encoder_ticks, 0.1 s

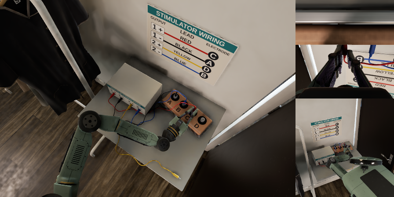R joints -18 102 113 103 7 -65 62, 889 -322 81, 94 -34 2, 34 94 0, 11. Torso joints 591. Base. Camera 441 -267 1020, 39 19 -90, 44 -90 0
1842,3206,3330,3221,2125,1311,2757,11,591,0,0,2048

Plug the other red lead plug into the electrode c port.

1844,3197,3337,3217,2122,1316,2756,0,591,0,0,2048
